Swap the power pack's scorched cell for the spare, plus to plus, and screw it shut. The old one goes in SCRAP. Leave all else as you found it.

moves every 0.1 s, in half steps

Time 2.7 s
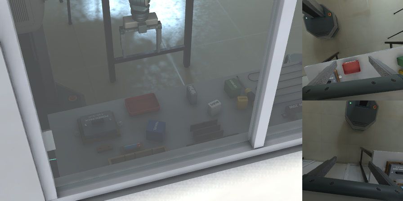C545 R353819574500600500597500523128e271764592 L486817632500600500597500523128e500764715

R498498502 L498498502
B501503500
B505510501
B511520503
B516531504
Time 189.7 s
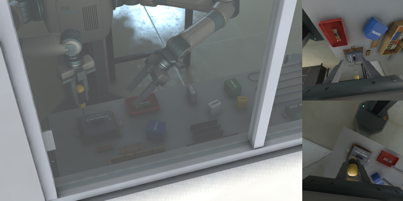C545 R431822568501600498583500556029e346763571 L477832583436575481529500404071e571780665

hold
R498502502500544500500
R498504502502590500500
R498504502502626500500
R498504502500640500500e507474507
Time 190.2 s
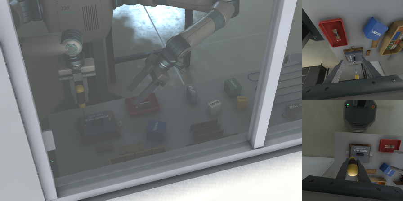C545 R431822568501600498599500511029e346761572 L477832583436575481529500404071e571780665

R498504502500644500500
R498504502500644500500
R498504502500644500500e509470509
R498504500500644500500
R498504500500646500500
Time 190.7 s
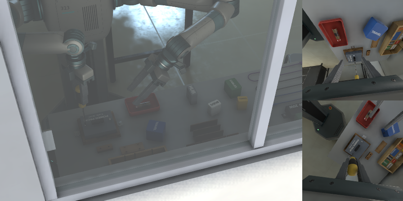C545 R432822569499600498562500421029e347755574 L477832583436575481529500404071e571780665

R498504500500646500500e510470511
R498504500500646500500
R498504500500644500500
R498504500500644500500e508468513
R496504501500644500500
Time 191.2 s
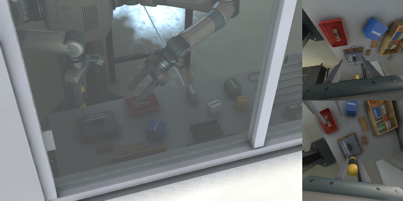C545 R432822568498600501465500406029e348748576 L477832583436575481529500404071e571780665

R496504501500646500500
R496504501500646502500
R496504501500646502500e511462519
R496504501500646502500
R496504503500646502500
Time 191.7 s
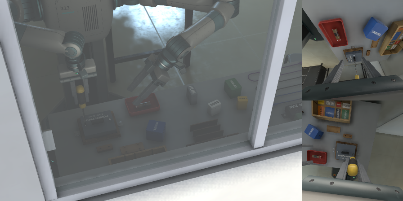C545 R432822568500600502402500482029e349740580 L477832583436575481529500404071e571780665

R496504503500638502500
R496504503500600500500
hold
R496504503500524500500
hold
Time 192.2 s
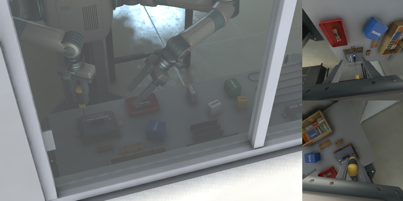C545 R432822568501600502406500533029e350735583 L477832583436575481529500404071e571780665

hold
hold
R496504503502534500500e509490505
R496504503502562500500
R496504503502560500500
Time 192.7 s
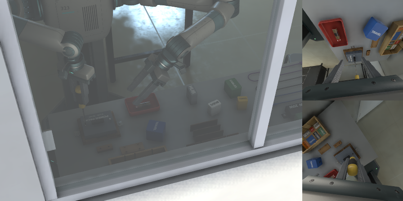C545 R432822568501600502414500551029e350733584 L477832583436575481529500404071e571780665

hold
hold
hold
hold
hold
R496504503502496502500
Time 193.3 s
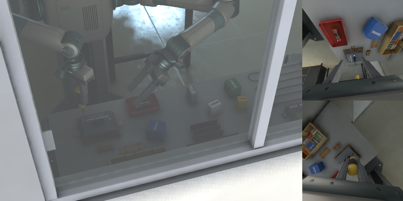C545 R432822568501600502419500559029e350731585 L477832583436575481529500404071e571780665

R496502503502486502500
R496498503
R496490503500490500500
R496476503500494500500
R499460504500492500500
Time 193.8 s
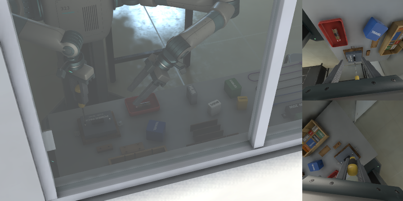C545 R431820568501600502415500553029e350732585 L477832583436575481529500404071e571780665

R505458505500476500500
R513464506500452500500
R526476508498418500500
R534488511498388498500
R541494514498370498500e533538475
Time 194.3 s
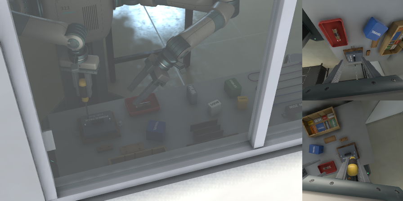C545 R436814569500600502400500506029e352733584 L477832583436575481529500404071e571780665

R541498514498362498500e537540474
R541498516498358498500e539538476
R543498514498358500500
R543498514498358500500
R543498514500358500500
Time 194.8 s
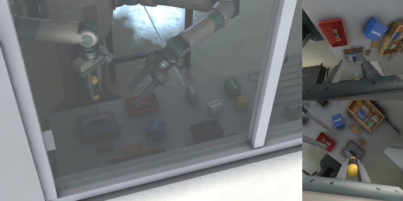C545 R445814572499600500442499419029e360741579 L477832583436575481529500404071e571780665

R543498514500356502500
R543498516500358502500e548538485
R539500515500366502500e545534487
R534504513500382502500e541532490
R524510511500412502500
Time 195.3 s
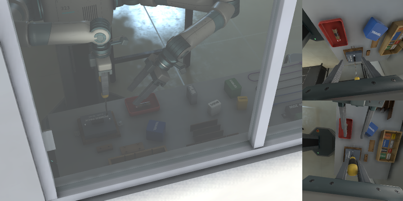C545 R454815575498600499532500405029e369748576 L478832583436575481529500404071e571780665

R515516506500444500500
R507516505500470500500
R500512502
hold
hold
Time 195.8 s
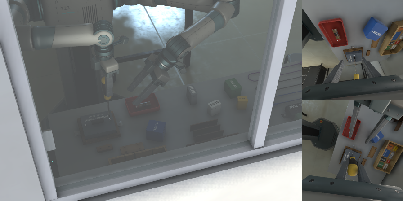C545 R455818575498600498549500413029e372752575 L477832583436575481529500404071e571780665

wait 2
R498504502
R498508502502500498500
R498512502
R496510503
R496510503
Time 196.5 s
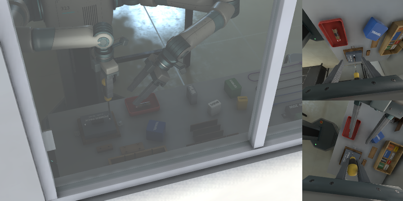C545 R455820575499600499549500413029e371753574 L477832583436575481529500404071e571780665

R496512503
hold
hold
R498504502
hold
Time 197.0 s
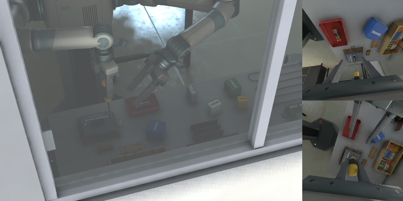C545 R455821575499600499549499413029e371754574 L477832583436575481529500404071e571780665

hold
R498504502500548500500
R498504500500598500500
R498504500500636500500e506472511
R498504500502648500500
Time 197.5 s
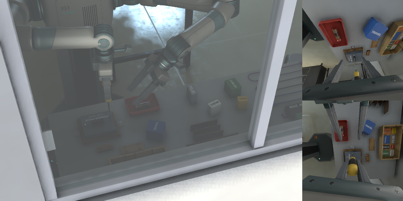C545 R455821575498600500510500400029e372751575 L477832583436575481529500404071e571780665

R498504500500652500500
R498504500500654500500e505462518
R498504500500654500500
R496504501500654500500
R496504503500654500500
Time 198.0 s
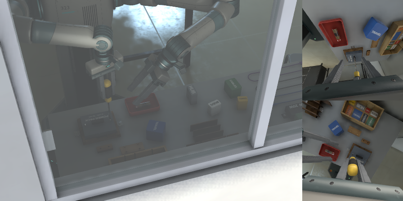C545 R455821575499600502411500454029e372743579 L477832583436575481529500404071e571780665

R496504503500654500500e508454527
R496504503500654500500
R496504503500654500500
R496504503500654502500
R496502503500646502500
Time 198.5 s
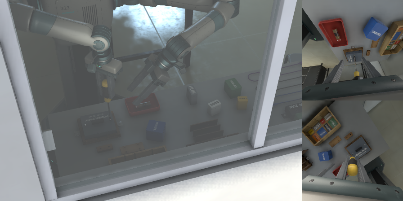C545 R455821575501600502418500558029e372732585 L477832583436575481529500404071e571780665

R496496503
R496490503500534500500
R496488503500460500500
R498490500500404500500
R498494500500370500500
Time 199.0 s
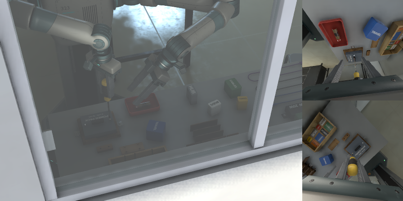C545 R455820575501600502416500555029e373730587 L477832583436575481529500404071e571780665

R498496500500356500500e495552464
R498498502500352500500
R498498502500350500500
R498498502502352500500
R498498502502352500500
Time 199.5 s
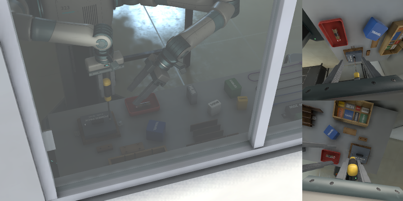C545 R455819575499600502411500454029e372741580 L477832583436575481529500404071e571780665

R498498502500352500500e503544479
R498498502500350500500
R496498503500350500500
R496498503500350500500
R496498501500350500500e500540484
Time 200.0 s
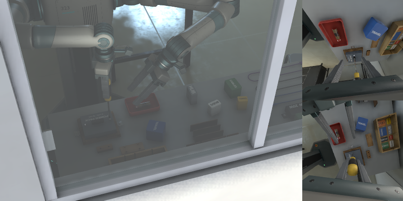C545 R455819575498600500497500400029e372749576 L477832583436575481529500404071e571780665

R498498500502350500500
R498498502502350500500
R498498502500350500500e500538486
R496498503500350500500
R496498501500352500500
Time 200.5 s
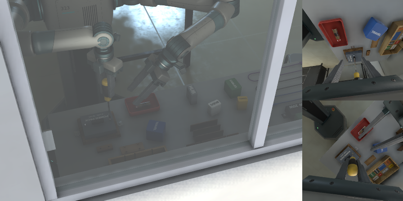C545 R455819575499600498587500450029e371757573 L477832583436575481529500404071e571780665

R496498503500352500500e499532490
R496500503500350500500
R498498502500350500500
R498498502500358500500
R496500503500398500500
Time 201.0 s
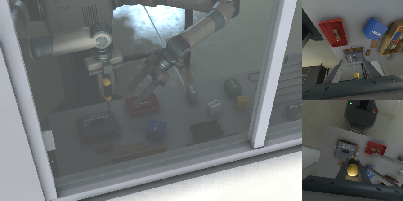C545 R455819575501600499587500549029e371763571 L477832583436575481529500404071e571780665

R496502503500444500500
R496506503
R496510503
R496508503500498500500
hold
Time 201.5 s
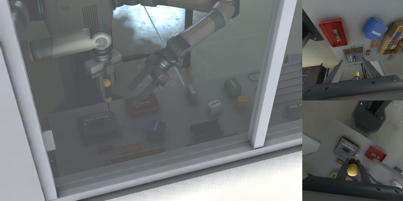C545 R455821575501600498578500562029e370766570 L477832583436575481529500404071e571780665

hold
hold
R498504502500546500500e500492502
R498504502500592500500
R499504504500630500500
R498504502500646500500e507472509
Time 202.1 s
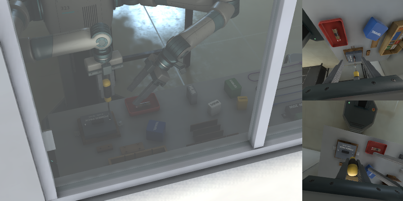C545 R455821575501600498596500528029e370763571 L477832583436575481529500404071e571780665

R498504502502652500500
R498504502502654500500
R498504502500654500500
R498502502500654500500e508468511
R498502502500654500500
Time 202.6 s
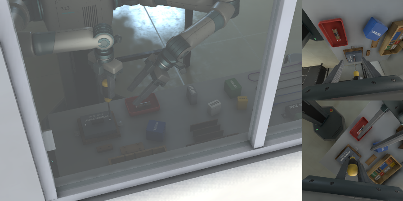C545 R455821575498600498570500429029e371757573 L477832583436575481529500404071e571780665

R498502500500654500500
R498502500500656500500
R498502500500656500500e502466514
R498502500500654500500
R496502501500654500500
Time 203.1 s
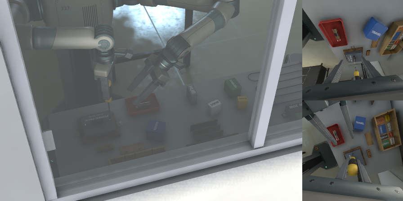C545 R456821575498600501469500405029e372749576 L477832583436575481529500404071e571780665

R496502501500654500500
R496502501500654500500e501460518
R496502501500654500500
R496502503500654500500
R496502503500654500500
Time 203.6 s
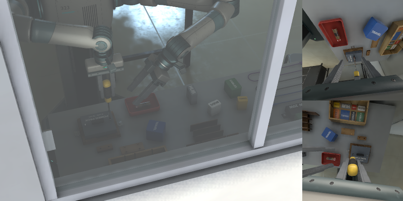C545 R455821575500600502401500484029e371741580 L477832583436575481529500404071e571780665

R496502503500654500500
R496502503500654502500e515452532
R496500503500648502500
R496494501500602500500
R496488501500540500500
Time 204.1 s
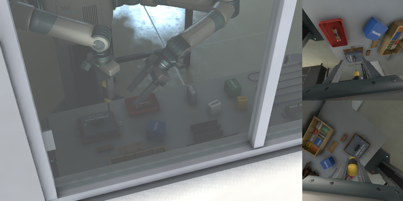C545 R455821575502600501435500576029e373731586 L478832583436575481529500404071e571780665

R496486501500464500500
R498488502500408500500
R498494502502372500500
R498496502502358500500e499552468
R498498500500352500500
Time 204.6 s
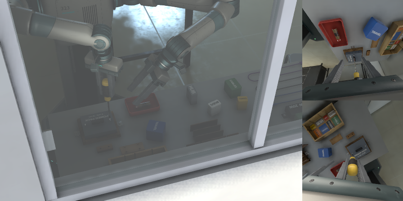C545 R455820575500600502408500539029e372736583 L477832583436575481529500404071e571780665

R498498500500350498500
R498498502500350498500
R498498502500350500500
R498498502500350500500e505544479
R498498502500350500500
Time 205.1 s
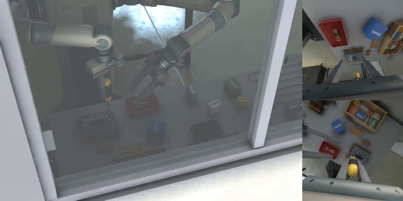C545 R455820575498600502429500430029e372746578 L477832583436575481529500404071e571780665

R498498502500352500500
R496498503500352500500
R496498503500352500500e502538486
R496498501500350500500
R496498501500350500500
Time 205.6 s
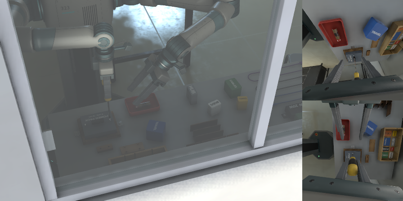C545 R455820575498600499527500404029e372753574 L477832583436575481529500404071e571780665

R498498502502350500500
R498498500500350500500e502532490
R498498502500350500500
R496498501500350500500
R496498503500350500500
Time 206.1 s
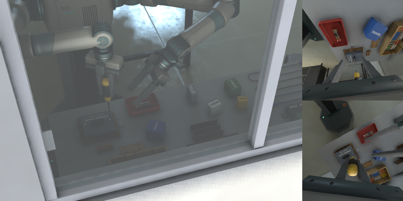C545 R455820575500600498597500478029e371760572 L477832583436575481529500404071e571780665

R496498503500350500500
R496500503500356500500e501530492
R498500502500394500500
R496502503498440500500
R496504503
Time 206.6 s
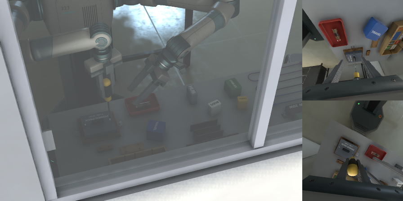C545 R455820575501600499582500558029e370765570 L477832583436575481529500404071e571780665

R496510503
R496508503500498500500
R498506502
hold
hold
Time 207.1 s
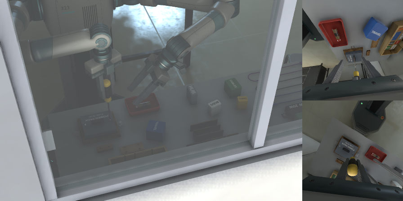C545 R455821575501600498578500563029e370766570 L477832583436575481529500404071e571780665

R498502502500546500500e497468509
R498502502502592500500e500454512
R498502502500630500500
R498502502500646500500
R498502502500652500500e508464513
